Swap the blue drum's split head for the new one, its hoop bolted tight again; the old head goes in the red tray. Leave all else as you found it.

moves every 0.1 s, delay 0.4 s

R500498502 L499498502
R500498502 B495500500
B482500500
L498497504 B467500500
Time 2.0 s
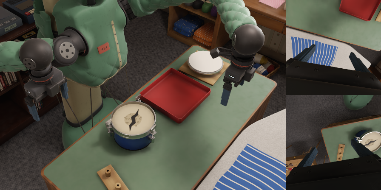C545 R429696427500600500561500579110e315679464 L576693441500600500561500579110e568658566

B457500500
B455499501
B462499500
B479500499
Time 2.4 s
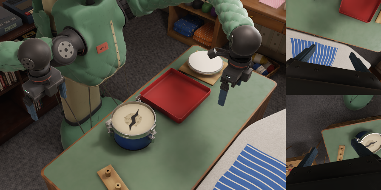C545 R427697428499600501561500579110e312679467 L575694442499600501561500579110e565658569

hold
hold
hold
hold
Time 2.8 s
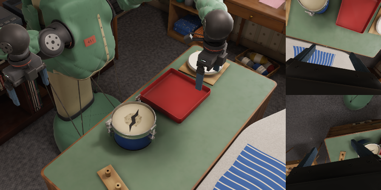C545 R409695442501600500561500579110e298679477 L557691456501600500561500579110e551657580

hold
hold
hold
hold
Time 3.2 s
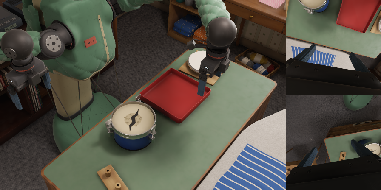C545 R412697440499600501561500579110e297678478 L559694454499600501561500579110e549659580

hold
hold
L486503506500507493490
R499498502 L474511508501514487478
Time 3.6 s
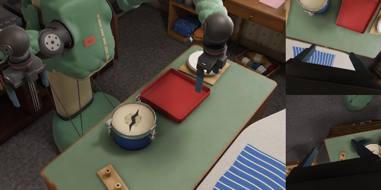C545 R410696441500600500561500579110e296679479 L557693455500600500561500579110e549658580

L467516508502518483500
L466517507502520481466e484484499
L465516507502520481500e481483498
R502500502500502500489 L464515507502520482460e481485497
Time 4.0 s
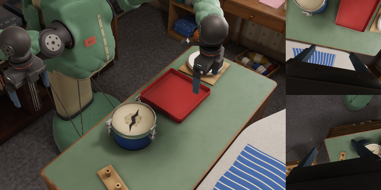C545 R411696441500600500561500579110e296679479 L554695455507600501567495574110e549657581

R515505504500511500500 L463516507502520482468e480486495
R528510505500521500483 L463516507502520481478e478486493
R537514506499528500500 L464515507502520481500e477486492
R541516506499532500486 L464515506502520482488e475487491
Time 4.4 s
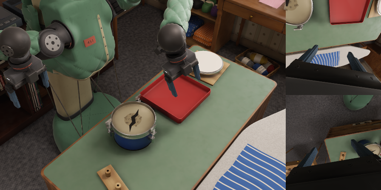C545 R411696440500600500561500579110e297679478 L539703458534594497581472552085e544648585

R543517506500534500500 L462515506502520481500
R542518506500533499486e539459500 L462514505502520481488
R542518506499533499500e542460501 L461514504502520482500
R543517506499533499486e547460501 L461514505502520482487
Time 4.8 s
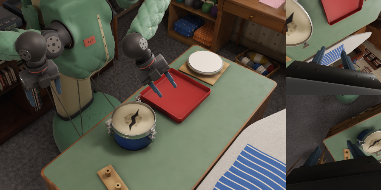C545 R424701442499600500584500554074e303668479 L523711460557581486581447525042e535640586

R544517506500533499500e550465498 L461514505502520481500
R542516506499533499486e545482487 L462514505502520481492
R542518506499534499500e542495478 L462515504502520481500
R539518505500532499491e538503474 L468515501502518483495
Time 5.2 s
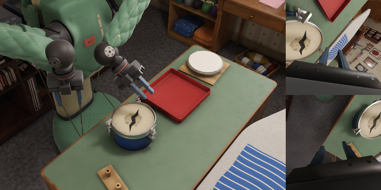C545 R442710444499600500600501506046e320648481 L506718462571562467566425500018e523633584

R534519504500527499500e535505476 L481519496501514488500e488510480
R527520504499521499500e527509477 L496522491501508493500e514525476
R517523504499513499500e518512480 L507521489e520528477
R507523502500504499500e509511485 L512516489
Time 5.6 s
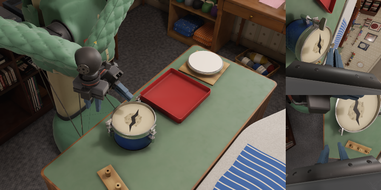C545 R461718446499600500590501457020e340637478 L490725463573542447538410481000e507628580

R500513502 L507508495
hold
hold
hold
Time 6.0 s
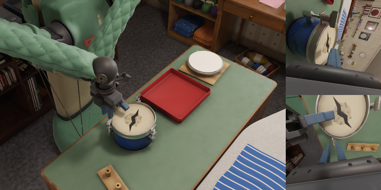C545 R471729446499600500576501435020e351639470 L489734459571537440528407476000e508634573

hold
hold
hold
hold
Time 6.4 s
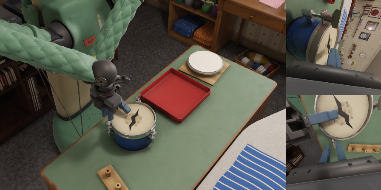C545 R470731447500600500576500435020e351640468 L490736458571536440527407476000e509636571

hold
hold
R500498502 L500498502
R499497503 L500497503
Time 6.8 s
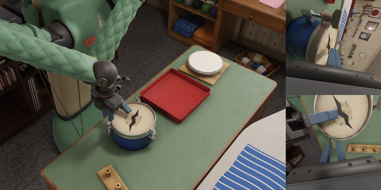C545 R471731446500600500576500435020e351640468 L490736458571536440528407476000e509636571

hold
hold
hold
R500505501 L500507500499500500500e512517489
R500512500 L500515499e521527483
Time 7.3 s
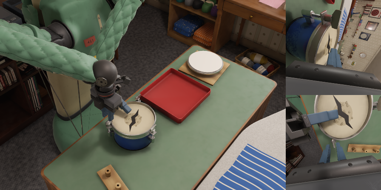C545 R471731447500600500576500435020e351640468 L490736458571536440528407476000e509636571

R500515500 L501515499e515523485
R500513501 L501510501e506515488
R499506502 L499509503e506515489
L499512503e510519488
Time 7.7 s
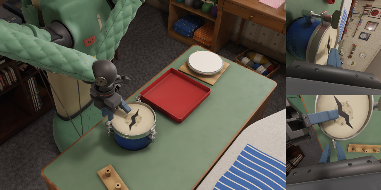C545 R470732447500600500576500435020e351640468 L490737458571536440528407477000e511638570

L499512502e508516490
Le505512492
L499511502
hold
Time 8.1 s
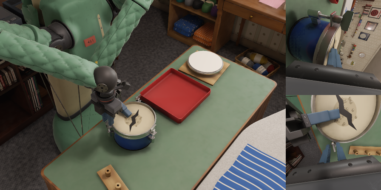C545 R470737447500600500576501435020e352642466 L490741457571535439527406478000e516643567

hold
hold
R500498500500500500480
R500497499500496499500
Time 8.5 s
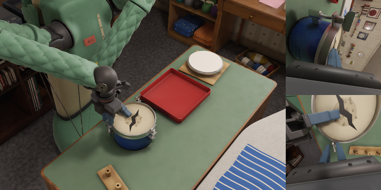C545 R470737447500600500576500435020e353642466 L490741458572533439525405480000e517645566

R500498500500480499500
R499498501500463500500
R499499501500452500500
R500499501500451500532
R499499501500468500500
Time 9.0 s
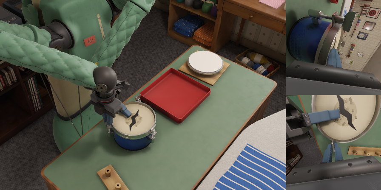C545 R471737446500600500578500437009e352643466 L490741458572532439525405480000e517645566

R500499501500489500500
hold
R500498502
hold
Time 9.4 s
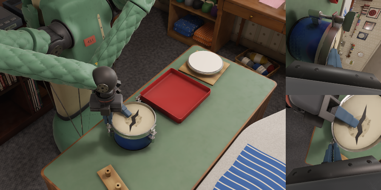C545 R471737446500600500600500503004e348654458 L490741458572532439525405480000e517645566

R501498499
R507499491
R514499485
R519499491
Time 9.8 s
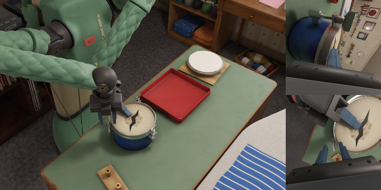C545 R470737446500600500600500507036e348655457 L490741458572532439525405480000e517645566

R520498502
R516498514
R509498522
R498498524
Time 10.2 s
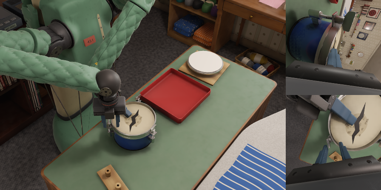C545 R475737442500600501600500506037e352655456 L490741458572532439525405480000e517645566

R488498522
R482498511
R480498499500500500500
R485499486
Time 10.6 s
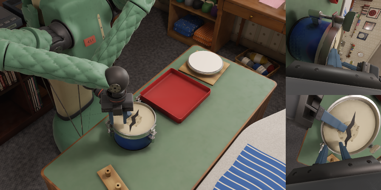C545 R480737448500600500600500507036e359651456 L490741458572532439525405480000e517645566

R493499478
R505499478
R514499483
R519498495
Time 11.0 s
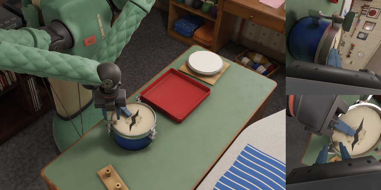C545 R473737450501600500600499507036e351653457 L490741458572532439525405480000e517645566

R519498507
R513498518
R504498524
R493498524e495498504
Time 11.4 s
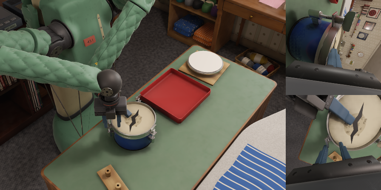C545 R475737442500600501600500507037e353654456 L490741458572532439525405480000e517645566

R484498518e486502503
R481498504
R482499492
R489499483
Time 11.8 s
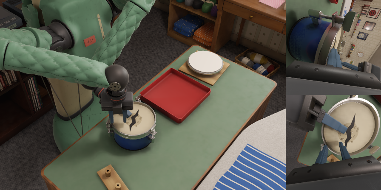C545 R480737449500600500600500507036e358650457 L490741458572532439525405480000e517645566

R499499477
R509499479
R516499488
R519498500
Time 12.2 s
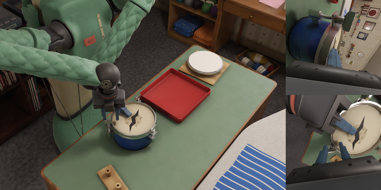C545 R472737449501600500600499507036e350653458 L490741458572532439525405480000e517645566

R518498512
R509498522
R500498526
R489498521 L499511502503501502500
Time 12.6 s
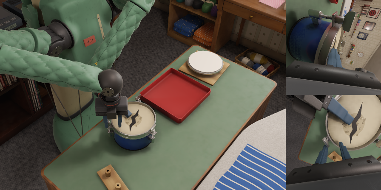C545 R476737442500600500600500507037e354653456 L490741458572532439525405480000e517645566

R482498513
R481498499 L499511502
R484499487
R494499480
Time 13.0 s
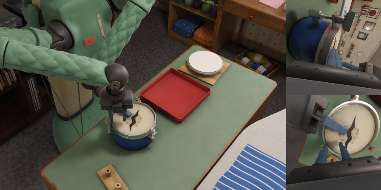C545 R479737450500600500600500507036e358650457 L490741458572532439525405480000e517645566

R504499477
R513499483
R518499493
R518498507
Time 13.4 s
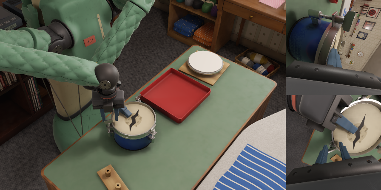C545 R472736448501600500600499507036e350653458 L490741458572532439524405480000e517645565

R514498518
R505498524
R495498525
R485498518
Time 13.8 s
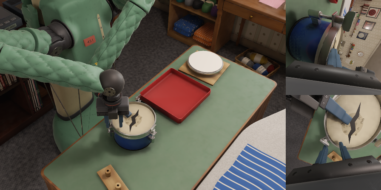C545 R477737442500600500600500507037e355653456 L490741458572532439525405480000e517645566

R481498507
R482499493
R487499483
R498499478
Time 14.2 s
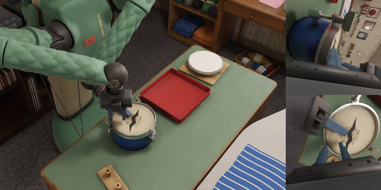C545 R479736450500600500600500507036e357650458 L490741458572532438525405480000e516645566

R509499478
R516499488
R519498498
R512498502
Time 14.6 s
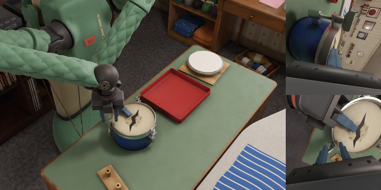C545 R472736447501600500600499507036e349654457 L490741458572532438524405480000e517645566

hold
hold
hold
hold
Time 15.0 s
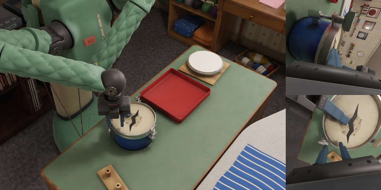C545 R478736442500600500600500507036e356652456 L490741458572532438525405480000e517645566

R501499501
hold
hold
R500499501
hold
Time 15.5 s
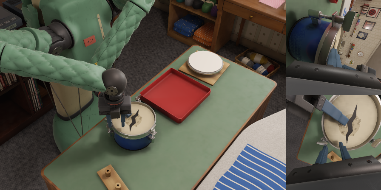C545 R479736442500600500600500507036e357652456 L490741458572532438524405480000e517645566

hold
R501487503500501500500
R504476509500504500495
R512481524500513500500
R520492539500523500490
R523497546500528500500e528481509
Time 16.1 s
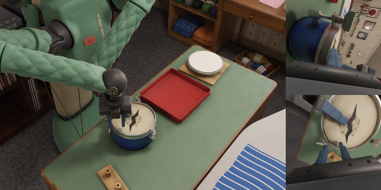C545 R479736442500600500600500506036e357652456 L490741458572532438524405480000e517645566

R523498546500527500496e525495499
R522500545500527500500e525504491
R522501545500527500500e526510486
R518505537500522499500e524514484
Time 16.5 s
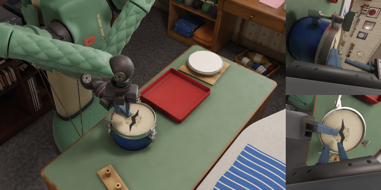C545 R484730452500600500599500487026e363643461 L490741458572532438524405480000e517645566

R514510528501516499500e521510489
R508515516501509499500e516507493
R502517506500503500497e510507494
R499512501e505506494
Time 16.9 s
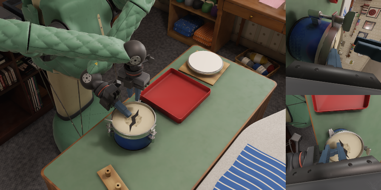C545 R495730473500600499583500444022e373642460 L490741458572532438525405480000e517645566

hold
R500499501
hold
hold
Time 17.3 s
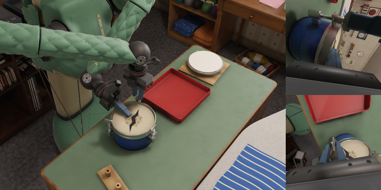C545 R498737479500600500576500435019e380644457 L490741458572532438524405480000e516645566

hold
R500499502500500500481
R500500502501497500500
R500500502501480500500
R499499501500462500500
R499499501500451500500
R499499501500451500532
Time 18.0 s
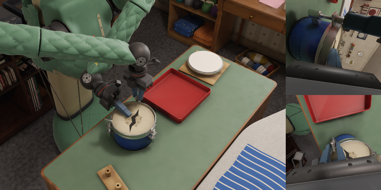C545 R498737479500600500576500435019e380645457 L490741458572532438524405480000e516645566

R500499501500468500500
R500499501500489500500
hold
hold
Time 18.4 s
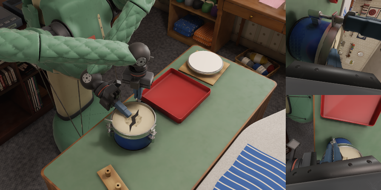C545 R498737479500600500597500478004e379651452 L490741458572532438525405480000e516645566

hold
R501499499
R507499492
R514499485e511507494
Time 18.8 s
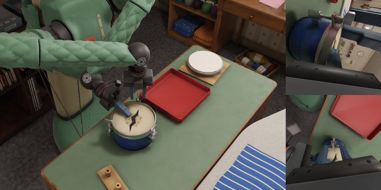C545 R498737479500600500600500506036e379654450 L490741458572532438524405480000e516645566

R518499490
R519499500
R516499513
R510499522
R499498524
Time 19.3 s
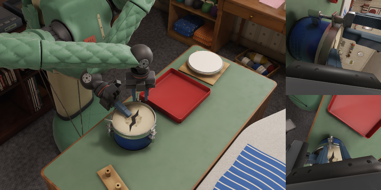C545 R501737475500600500600500506036e381655449 L490741458572532438524405480000e516645566

R490498522
R483498513
R480499501
R483499489
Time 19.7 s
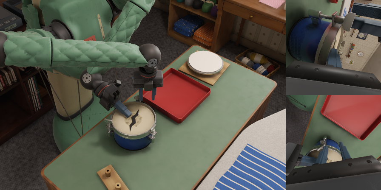C545 R507738478499600500600501506036e389652451 L490741458572532438525405480000e516645566

R491499480
R502499478e498512492
R511499480
R517499491
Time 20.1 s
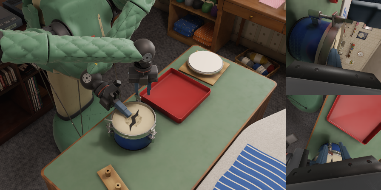C545 R502737484500600500600500506036e384652451 L490741458572532438525405480000e516645565

R520499503
R515499515
R507498523
R497498524
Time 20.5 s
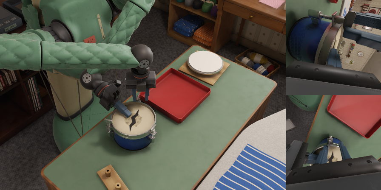C545 R501737475500600501600500506036e382655449 L490741458572532438524405480000e517645566

R488498521
R482499510
R481499498
R486499486
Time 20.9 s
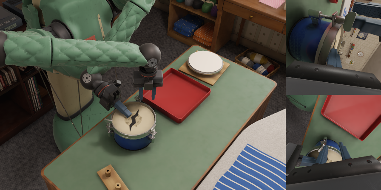C545 R507737479499600500600501506036e389652451 L490741458572532438525405480000e516645566

R493499478e489514491
R504499478e500512492
R513499483
R519499494
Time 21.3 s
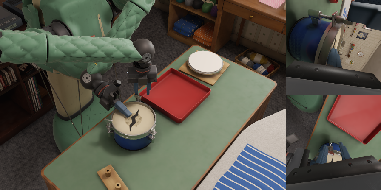C545 R501737483500600500600500506036e383652451 L490741458572532438524405480000e516645566

R519498506
R514498517
R505499524
R494498524
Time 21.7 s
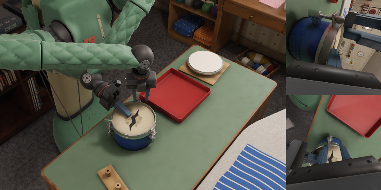C545 R502737475500600501600500506037e382655449 L490741458572532438524405480000e517645566

R486498519
R482499507
R481499495
R487499484
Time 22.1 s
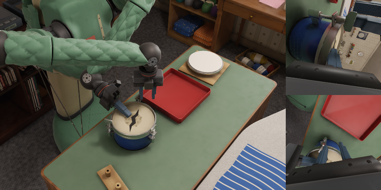C545 R507737480499600500600501506036e389652451 L490741458572532438525405480000e516645566

R496499478
R507499479e503510492
R515499485
R518499497
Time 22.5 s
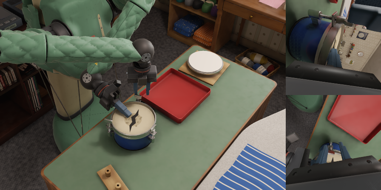C545 R501737483500600500600500506036e383652451 L490741458572532438524405480000e516645566

R518498509
R512498519
R503499524
R492499523
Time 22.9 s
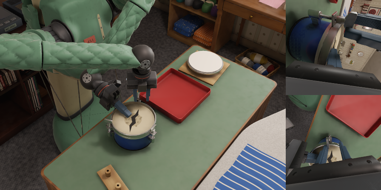C545 R503737474500600501600500506037e383655449 L490741458572532438524405480000e517645566

R484498517
R481498505
R482498493
R489499482
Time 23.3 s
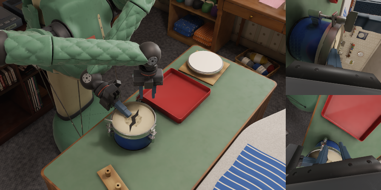C545 R507737479499600500600501506036e389651451 L490741458572532438525405480000e516645566

R498499477
R509499480e506510493
R515499487e514506495
R512499494
